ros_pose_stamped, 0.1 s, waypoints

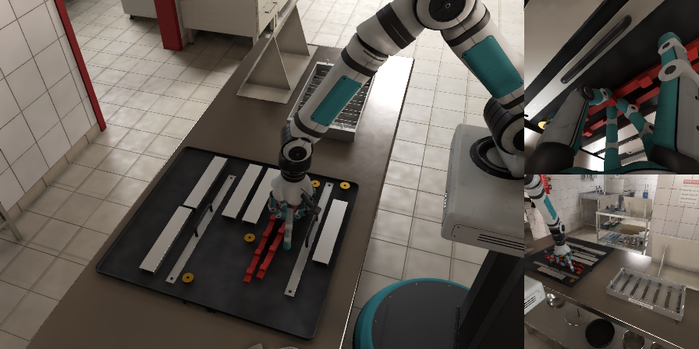R 521 147 24, 7 -1 -100, 100 -6 7, 11, tips 0 -13 146, 96 -31 141, 8 12 146, -8 12 146, -96 -31 141. Base. Camera 278 907 933, 27 -67 -69, -94 -34 -4
pose: {position: {x: 0.5206, y: 0.1470, z: 0.0238}, orientation: {x: 0.727, y: 0.686, z: 0.022, w: 0.026}}
gripper: {position: 0.0115}
thumb: {thumb_x: 0.0000, thumb_y: -0.0134, thumb_z: 0.1458}
index: {index_x: 0.0961, index_y: -0.0313, index_z: 0.1415}
middle: {middle_x: 0.0076, middle_y: 0.0117, middle_z: 0.1457}
ring: {ring_x: -0.0076, ring_y: 0.0116, ring_z: 0.1455}
little: {little_x: -0.0960, little_y: -0.0312, little_z: 0.1414}
base: {forward: 0.0000, left: 0.0000, turn_left: 0.000}

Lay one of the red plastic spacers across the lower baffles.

pose: {position: {x: 0.5192, y: 0.1362, z: 0.0845}, orientation: {x: 0.727, y: 0.686, z: 0.022, w: 0.026}}
gripper: {position: 0.0000}
thumb: {thumb_x: 0.0000, thumb_y: -0.0016, thumb_z: 0.1391}
index: {index_x: 0.0897, index_y: -0.0293, index_z: 0.1449}
middle: {middle_x: 0.0033, middle_y: 0.0033, middle_z: 0.1409}
ring: {ring_x: -0.0026, ring_y: 0.0033, ring_z: 0.1406}
little: {little_x: -0.0896, little_y: -0.0293, little_z: 0.1449}
base: {forward: -0.0001, left: 0.0004, turn_left: -0.001}
